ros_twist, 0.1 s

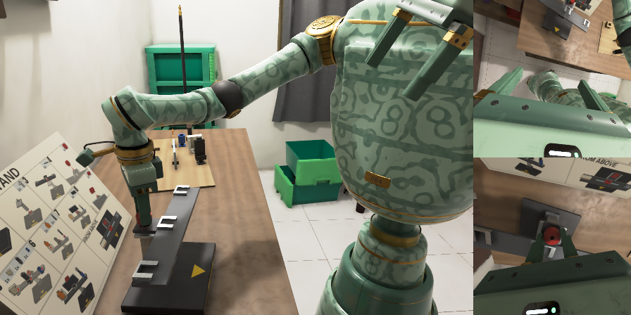R 602 -237 943, -1 -1 -100, -20 -98 2, 31. L 336 84 1230, 21 -38 -90, -55 -81 21, 110. Base. Camera 801 314 1302, -57 -72 -39, -78 62 0

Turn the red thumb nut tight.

right_twist: {linear: {x: -0.005, y: -0.001, z: 0.000}, angular: {x: -0.01, y: -0.04, z: -2.02}}
right_gripper: {position: 0.024}
left_twist: {linear: {x: 0.000, y: 0.000, z: 0.000}, angular: {x: 0.00, y: 0.00, z: 0.00}}
left_gripper: {position: 0.110}
cmd_vel: {linear: {x: 0.000, y: 0.000}, angular: {z: 0.00}}
